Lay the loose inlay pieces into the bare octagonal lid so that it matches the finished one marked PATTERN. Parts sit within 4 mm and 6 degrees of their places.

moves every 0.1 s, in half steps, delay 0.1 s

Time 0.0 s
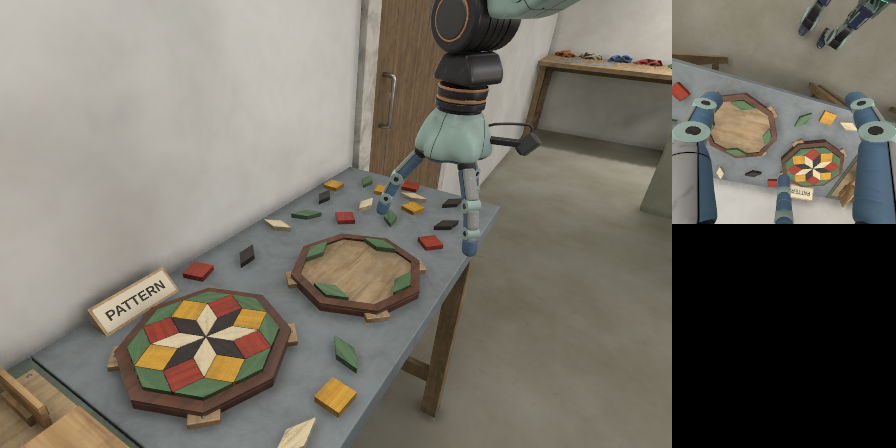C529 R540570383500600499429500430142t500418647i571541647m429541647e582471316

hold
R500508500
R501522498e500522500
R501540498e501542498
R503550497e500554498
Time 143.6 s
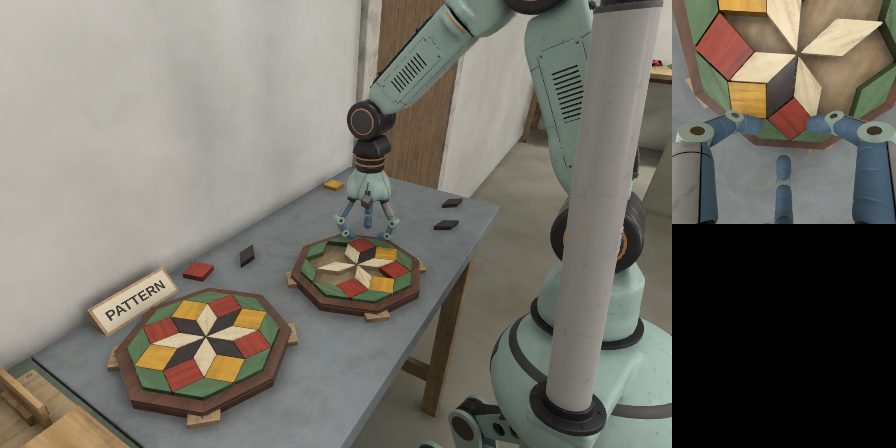C529 R523618457503600495424506564056t500465636i531518637m469518637e571496425

R529500621506546499500
R526500619506546499500
R526500619504546501500
R526500619504544501500
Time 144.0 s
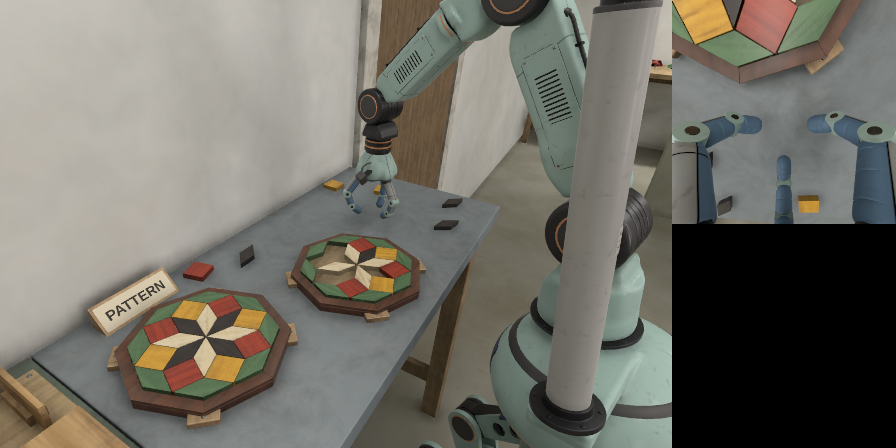C529 R528618480503600496447504585056t500465636i531518637m469518637e571500433

R529500621504544501500
R526502619504544501500
R526508617504546501500
R525514613504544499500
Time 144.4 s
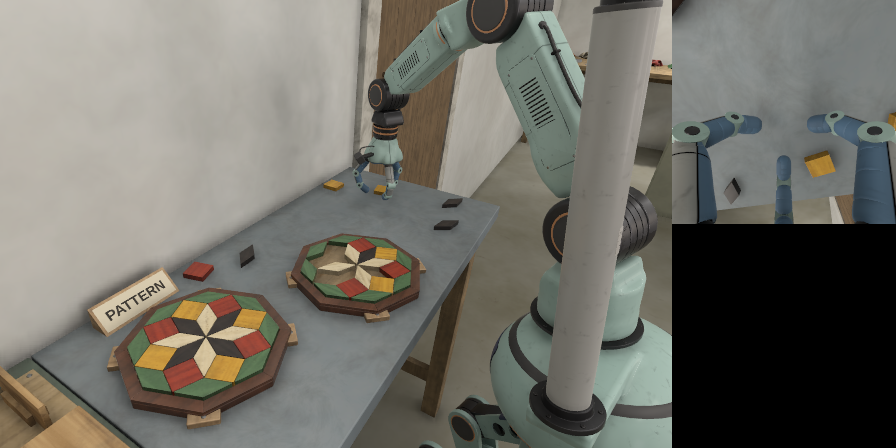C529 R534619510501600498482502598056t500465636i531518637m469518637e570510450

R522524602504538499500
R519530584504532501500
R512528555502520501500
R505524528502510501500
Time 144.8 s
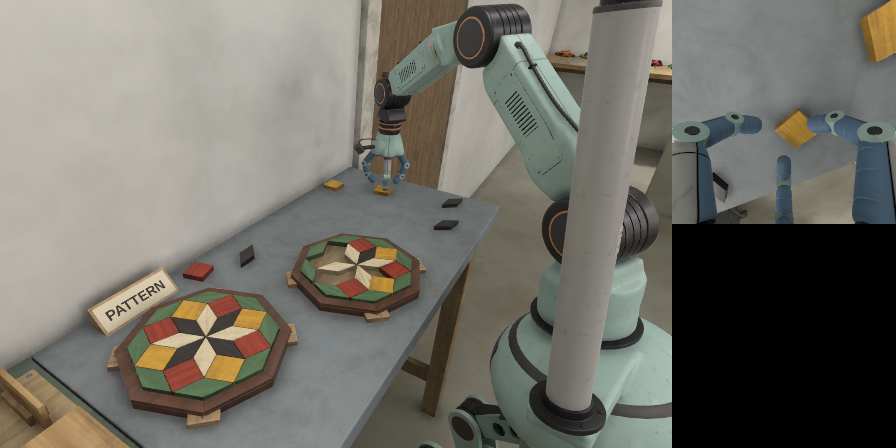C529 R538623529501600499507501600056t500465636i531518637m469518637e570519459

R500514508
hold
R500502500
hold
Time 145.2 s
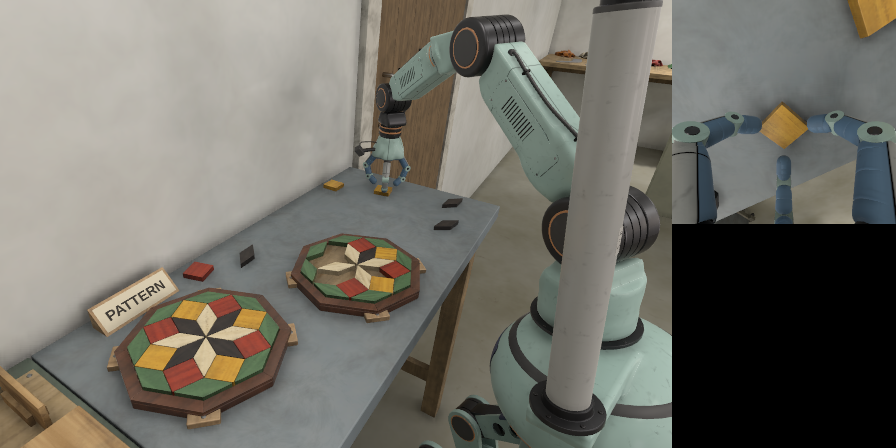C529 R539626532500600500512500599056t500465636i531518637m469518637e570523462

hold
hold
R500506500
R500514502500502500500
R500516502
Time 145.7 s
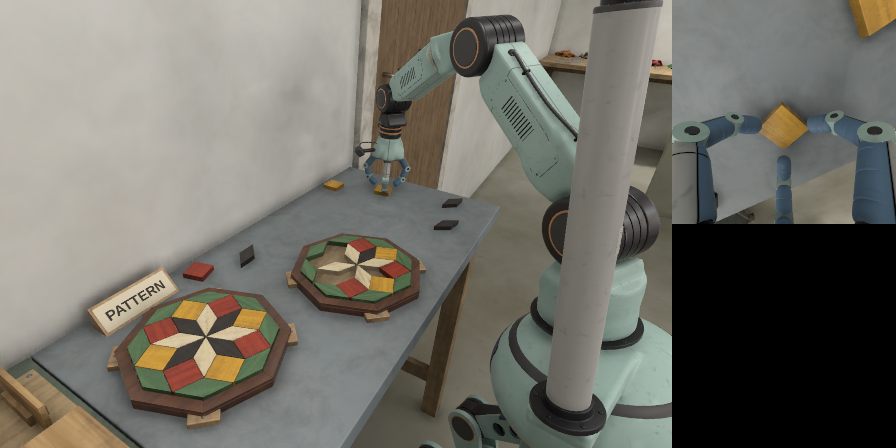C529 R539627532500600500512500599056t500465636i531518637m469518637e570523462

R500512500
hold
hold
hold
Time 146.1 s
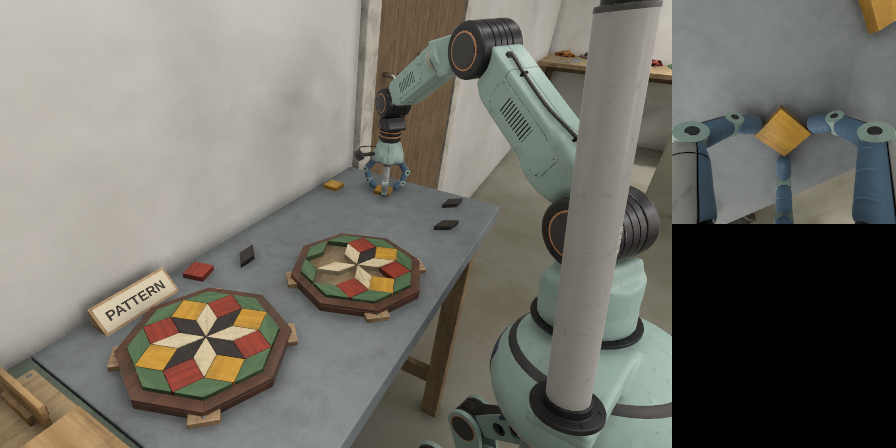C529 R539630532500600500513500599056t500465636i531518637m469518637e570524463

Rt500505496i495497495m504498495
hold
Rm504498496
Ri501500500m499500500
Rt500498503i498499500m502499500
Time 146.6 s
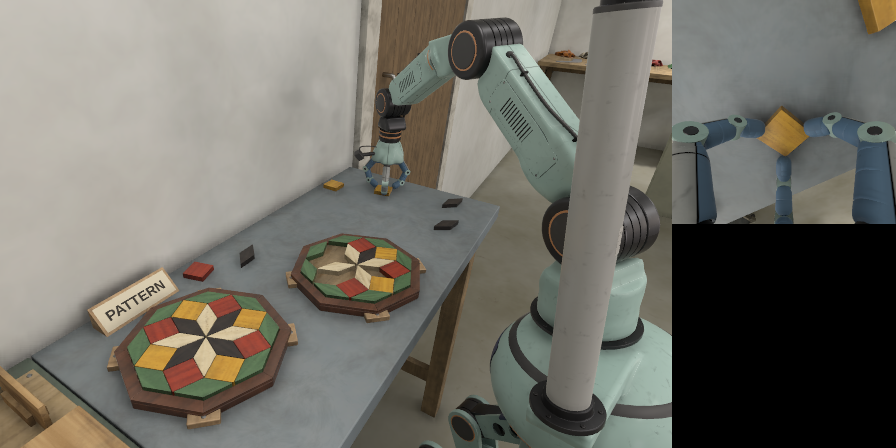C529 R539629532500600500513500599047t500469633i528516633m472516633e570524463

Rt500500503i495498499m504498499
Rt500500502
Rt500503498i495497497m505498497
hold
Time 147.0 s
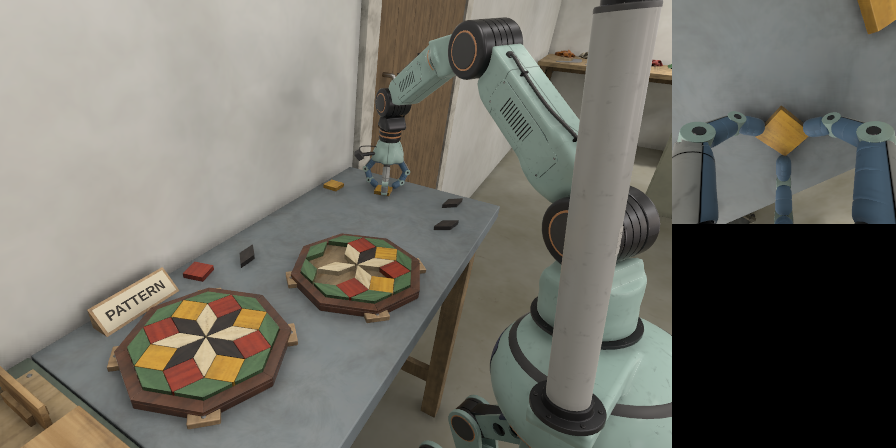C529 R539629532500600500513500599047t500468635i527516634m473515633e570524463

hold
Rm504498498
R500492500
R500478500
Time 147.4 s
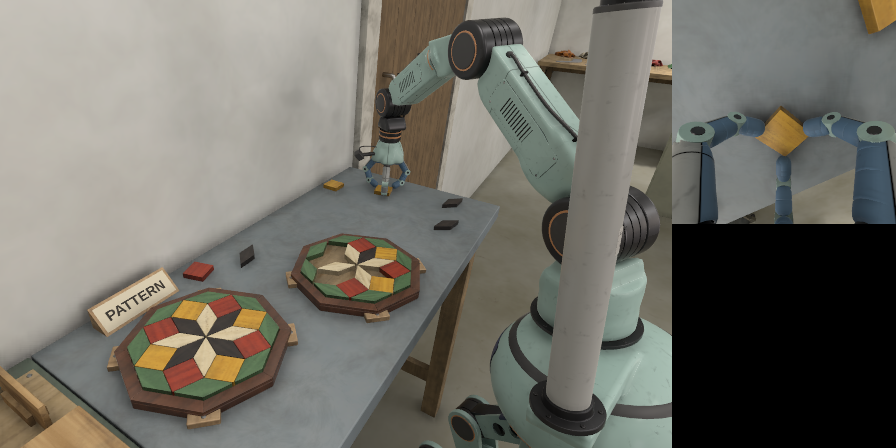C529 R539629532500600500513500599047t500469634i528515633m473515632e570524463

R499464494
R493458481500498500500
R482462455
R468474422500496500500m504498499
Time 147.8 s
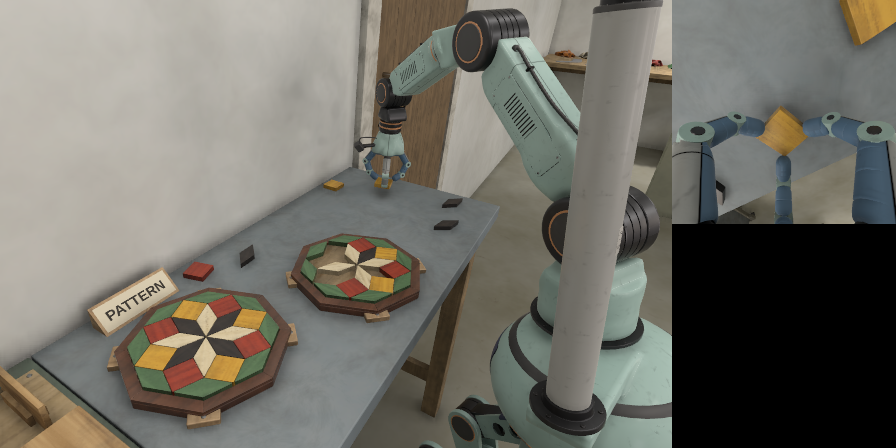C529 R537621528500600500512500599047t500469634i527515633m472515632e570518458

R457482397500494500500
R455488390498494500500
R457492389498494499500
R457498389498494499500
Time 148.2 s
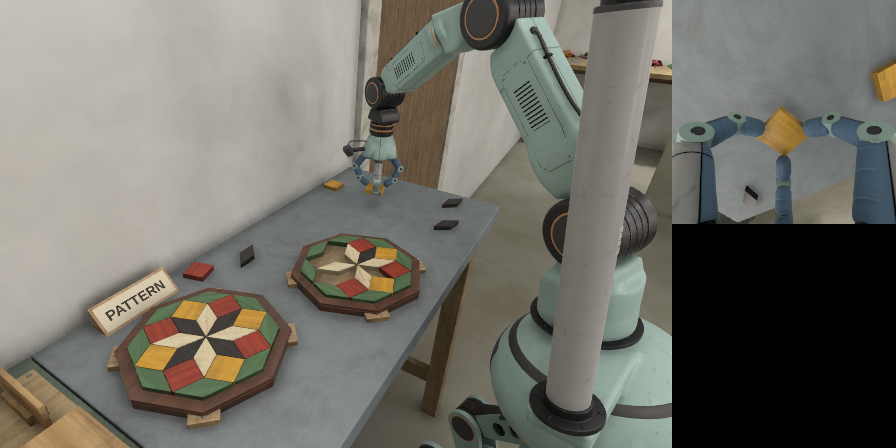C529 R529618508500600500508500600047t500469634i527515633m472515633e569509448

R454500386498494500500
R455500388498492500500
R454500386498492500500
R455500388498494500500
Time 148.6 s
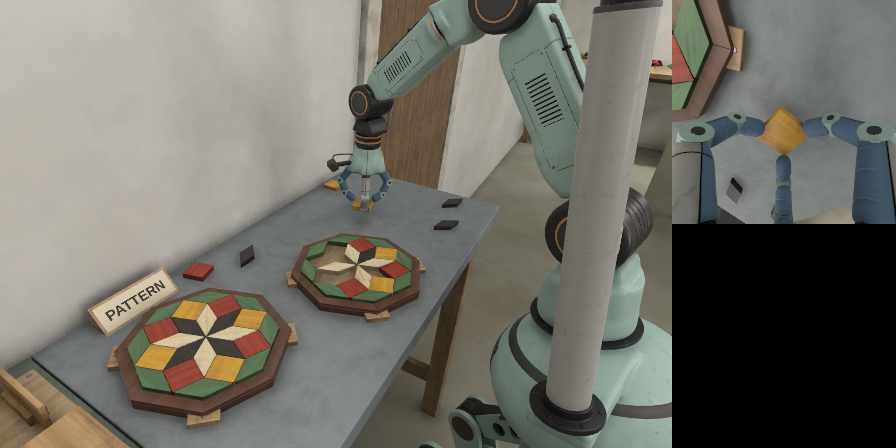C529 R520618483501600500502500600047t500469634i527515633m472515633e568502435

R455500388498494500500i496499499
R455504390498494500500
R459508397498494500500
R465510410
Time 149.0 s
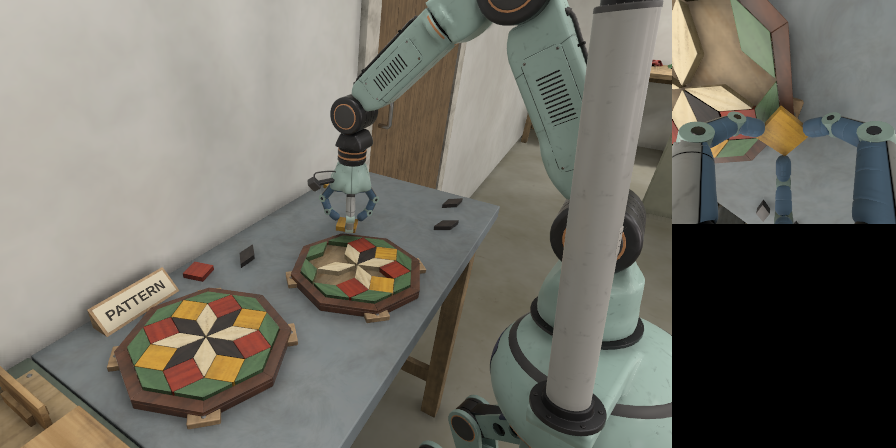C529 R511619459501600500498500600047t500469634i527515633m472515633e566499426

R473512435498496500500
R484512463
R494508485
R499504496
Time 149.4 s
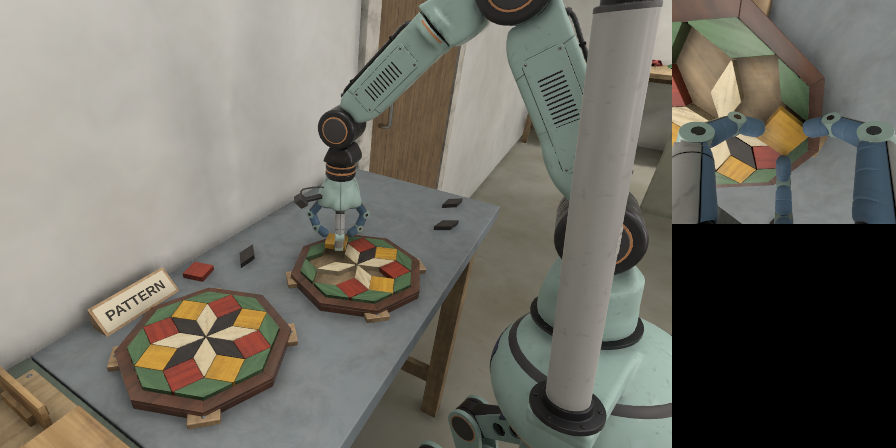C529 R506621447501600500496500600047t500469634i527515633m472515633e564498422

hold
hold
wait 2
R500502500500502502500
R498506500
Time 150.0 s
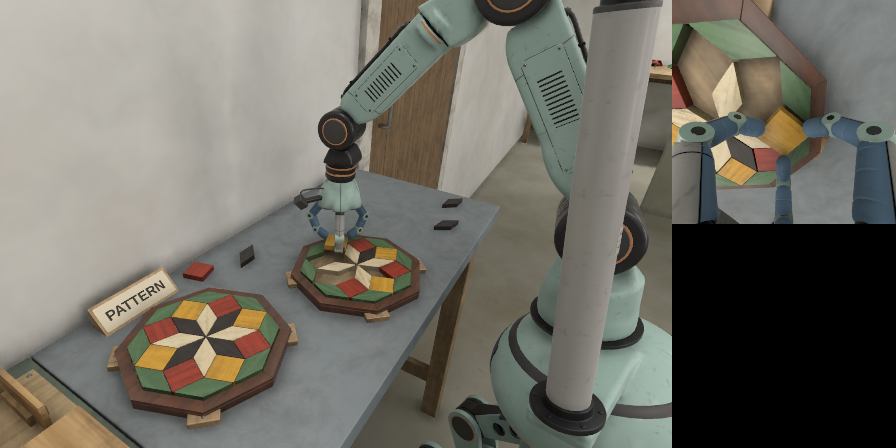C529 R506621446500600500496500600047t500469634i527515633m472515633e563499422

R498508500
R500510502
R500510502
R500510502
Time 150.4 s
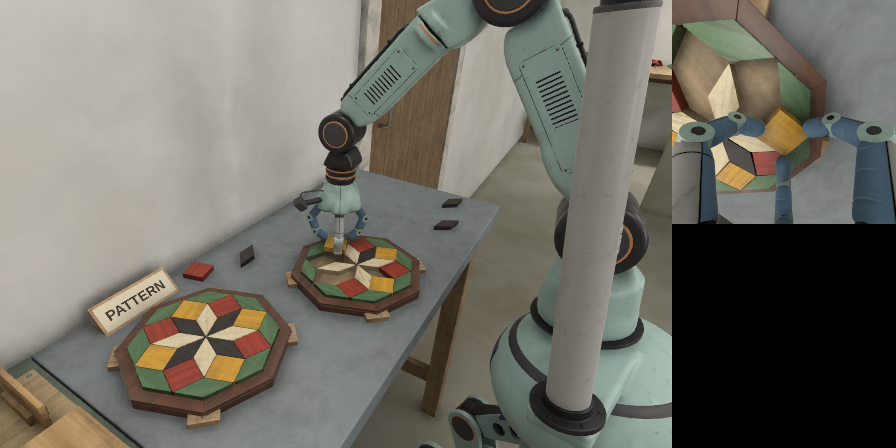C529 R506623447500600500496500600047t500469634i527515633m472515633e562499422

R500508500
R500506500
hold
hold
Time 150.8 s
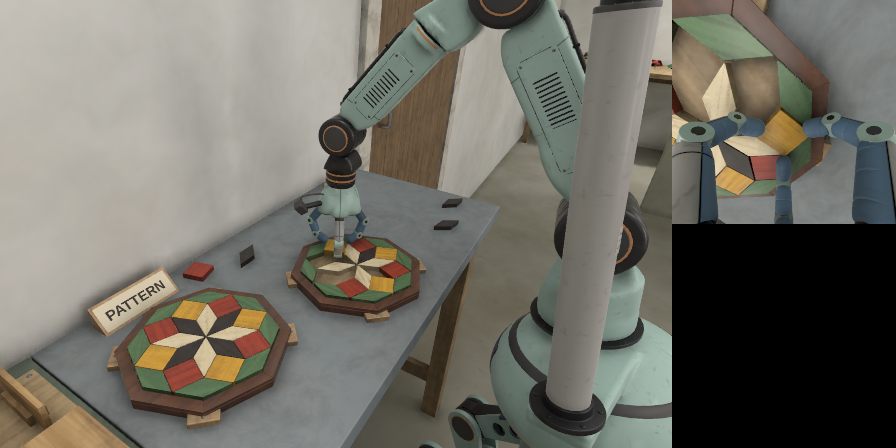C529 R506625447500600500496500600047t500469634i527515633m472515633e562500423

hold
Rt500501499i498499499m502498499
Rt500499500i499500500m501500500
Rt500498502i502501501m498501503
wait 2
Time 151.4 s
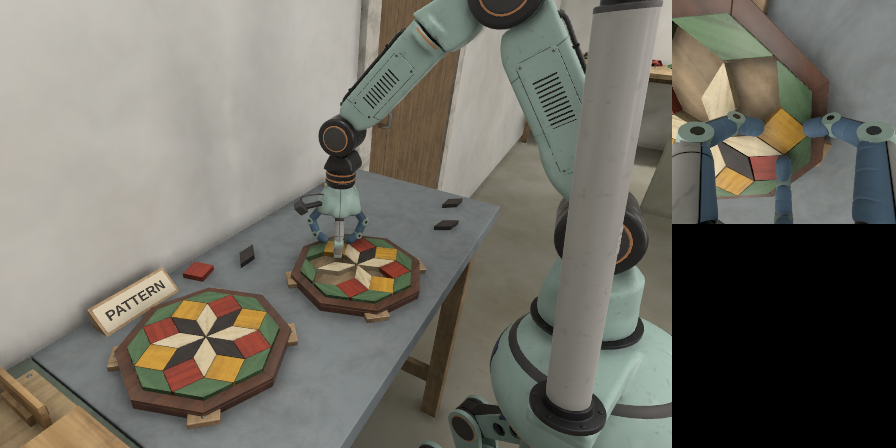C529 R506625447500600500496500600048t500467635i528515633m472515634e562500423

hold
R500498500
R500490500m497502502
R500484508500498500500
R499480521500494500500i501501502m499501500
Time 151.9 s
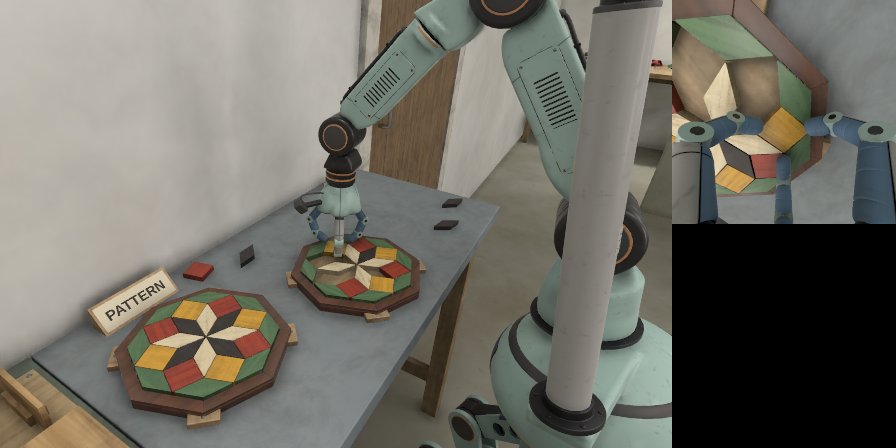C529 R506624447500600500496500600051t500467636i529516634m471516636e562499422

R500480548500486500500t500499500
R498484583502474500500m501500499
R497490608502466501500
R495496617502464501500
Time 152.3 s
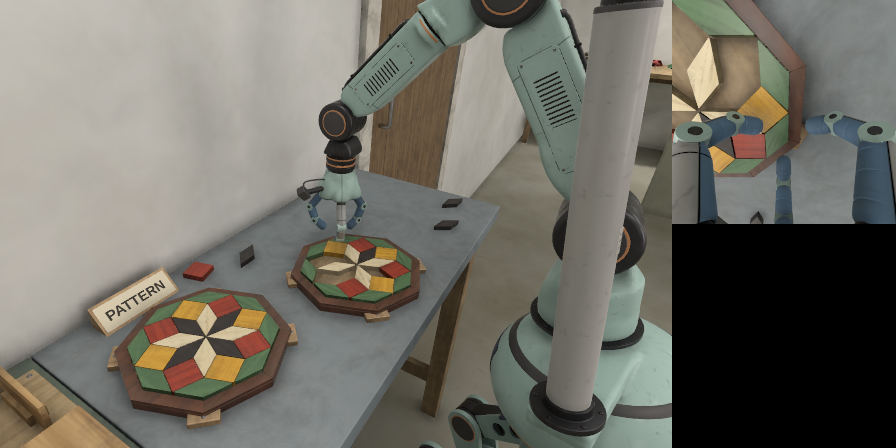C529 R505619457500600500485500599053t500466636i530517636m470517636e563500425

R496498621502462501500
R496498621502460501500
R498500620504460501500
R497500618504462501500
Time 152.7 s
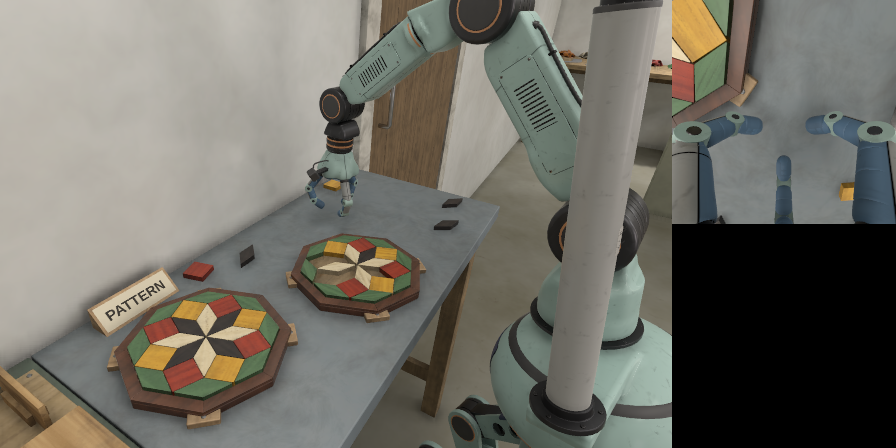C529 R504619483498600500458499591053t500466636i530517636m470517635e560507436

R495500619504462501500
R495502619504462501500
R497506618504462501500
R495510619504462501500
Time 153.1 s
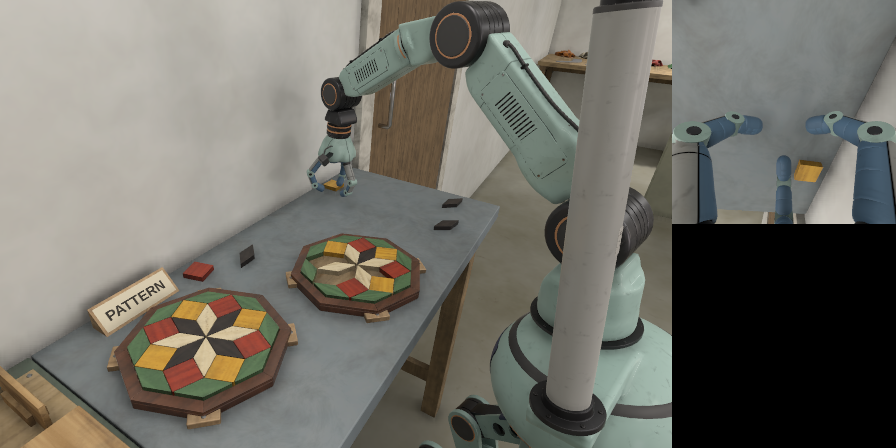C529 R503619512497600501431497573053t500466636i530517636m470517635e556523453

R495518611504464501500
R497528594504470501500
R498530566502478501500
R497528538502488501500
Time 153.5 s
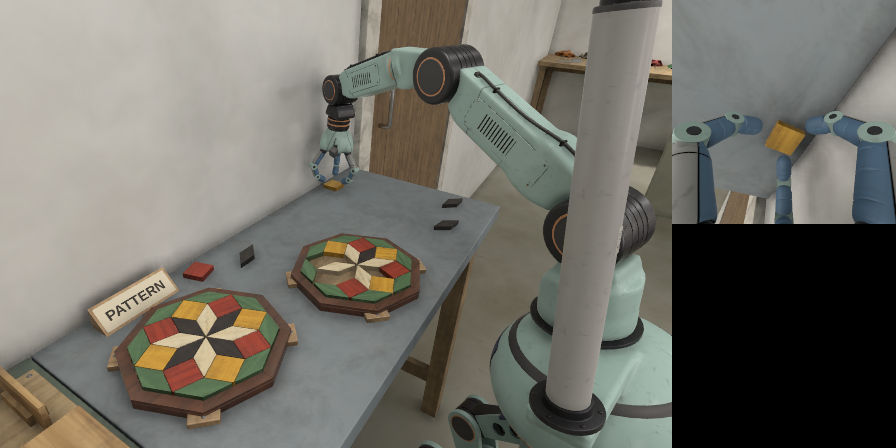C529 R502623533496600502417496555053t500466636i530517636m470517635e554538463

R498518517
R498508507
hold
hold
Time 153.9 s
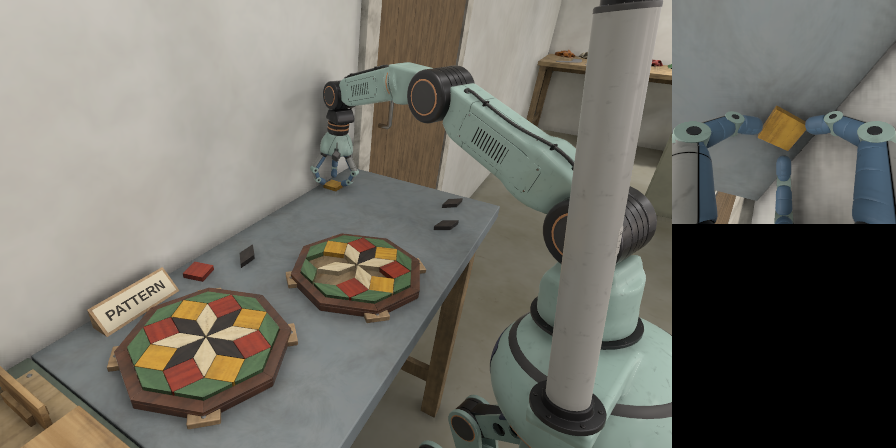C529 R502627538496600502414495551053t500466636i530517636m470517635e554546467

R500500498
hold
R500500500500498500500
hold
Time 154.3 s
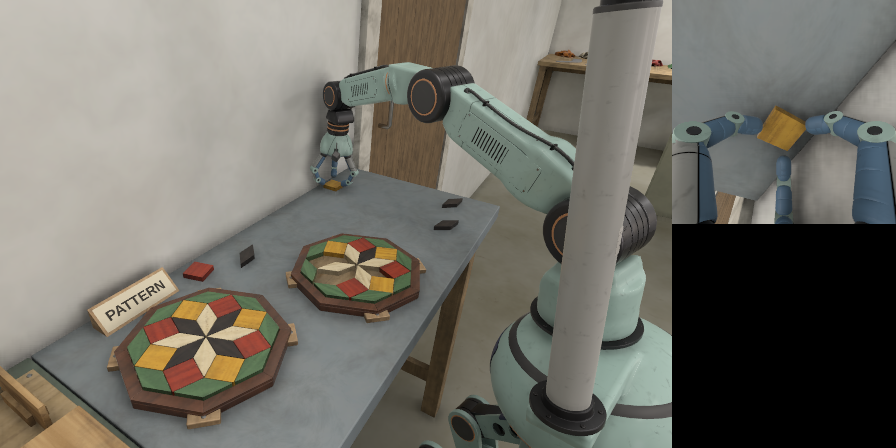C529 R502627538495600503414495551053t500466636i530517636m470517635e554546467

hold
R498508500t500499501i501501502m498501502
R498516500
R498516500
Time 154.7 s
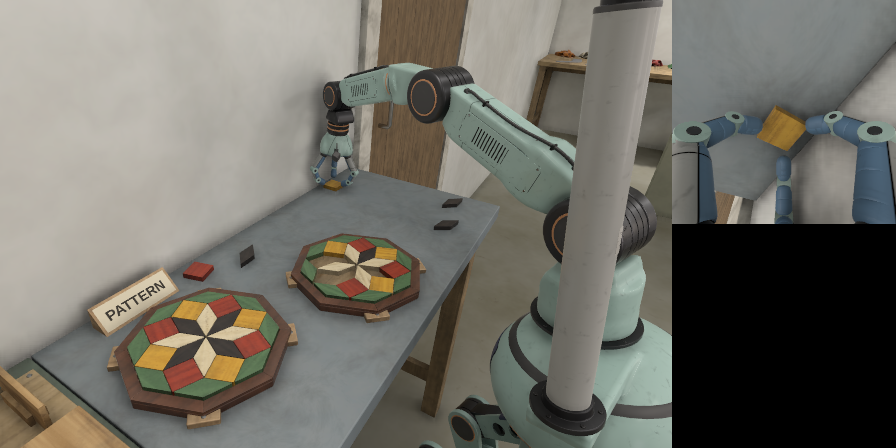C529 R502628538495600503413495550053t500466636i530517636m470517636e553546467

R500512500
R500506500
hold
hold
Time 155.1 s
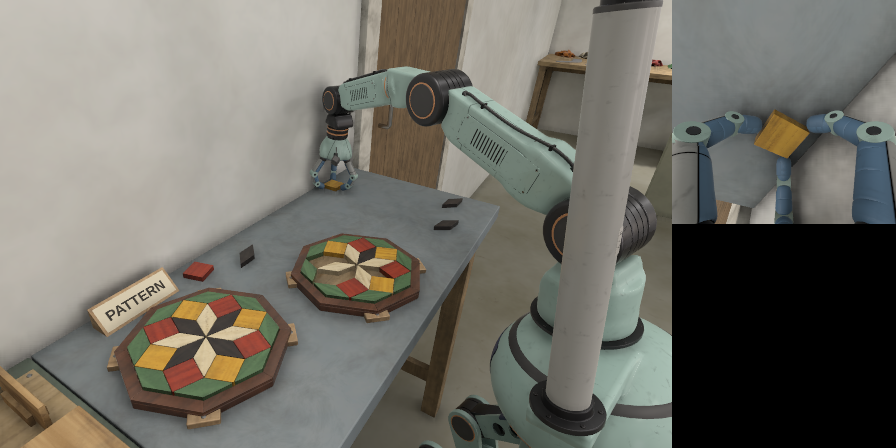C529 R501630538495600503413495550056t500465637i531518638m469518637e553548468

Rt500505496i496498495m505497495
hold
Ri496498496
Rt500499501i499500501m501500501
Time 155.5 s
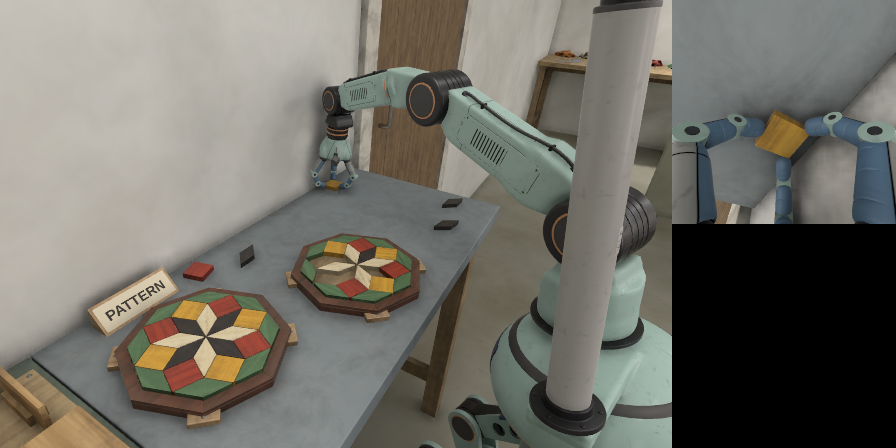C529 R501630538495600502413495550048t500469634i528516634m472516633e553548468

Rt500500501i497498500m503499500
Ri496498500m504498500
Rt500502499i495497498m505498498
hold
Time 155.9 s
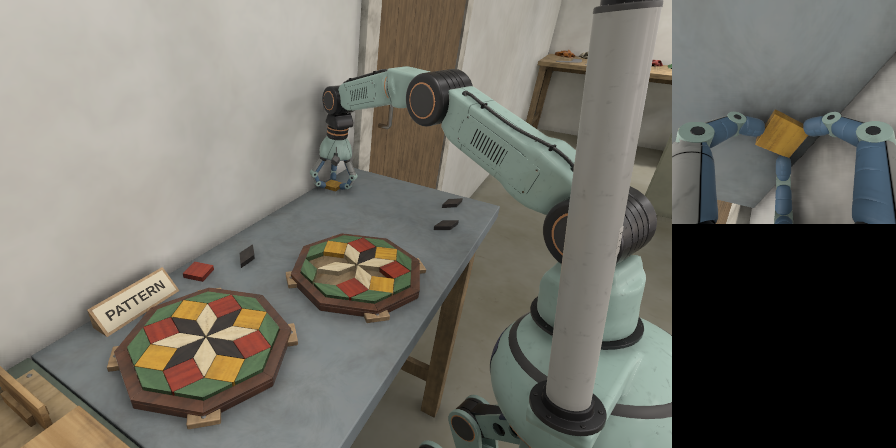C529 R501630538495600503413495550048t500469634i528516634m472515634e553548468

R503502497
R513502493
R518502489
R519500487i495499498
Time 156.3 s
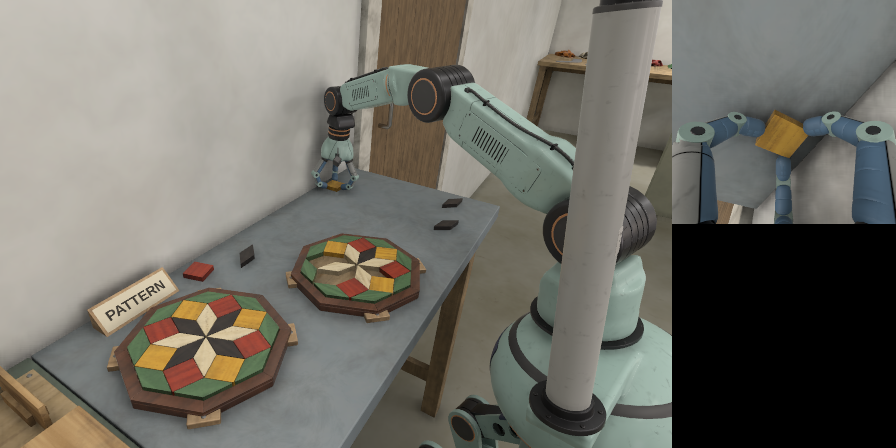C529 R503630537495600503413495550047t500469634i528515634m472515634e554546467

R516500490
hold
hold
hold
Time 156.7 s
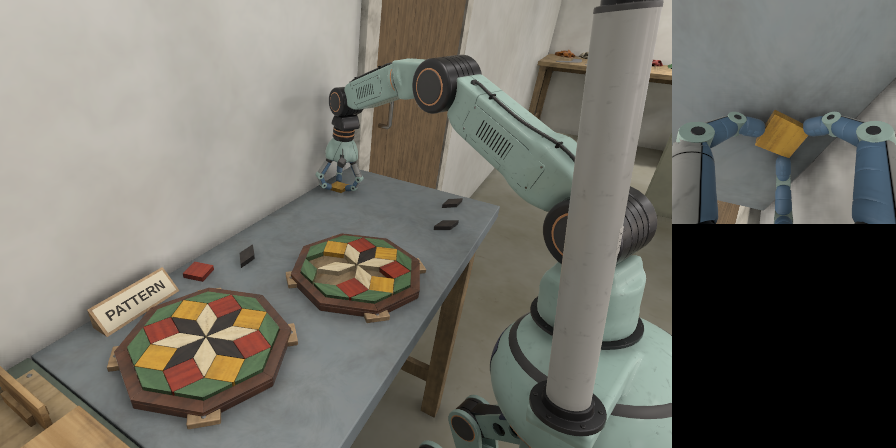C529 R506630536495600503413495550047t500469634i528515634m472515634e555541466

Rt500501500i497499499m502499499
Rt500500501i499500500m501500500
Rt500498503i502501503m498501503
Rt500497504i503502504m497502504
Rt500497503
Rt500499501
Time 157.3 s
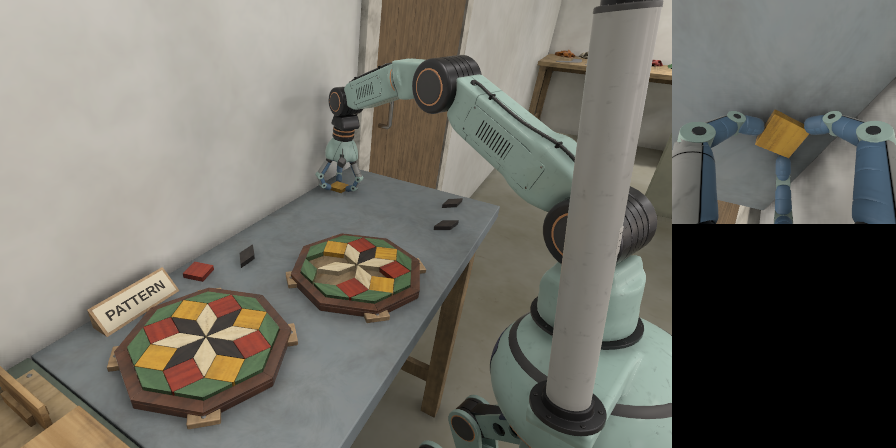C529 R506630536495600502413495550053t500467637i530517637m470516637e555541466

Rt500499500
Rt500498500
R500496500t500499499
R500490500t500499499
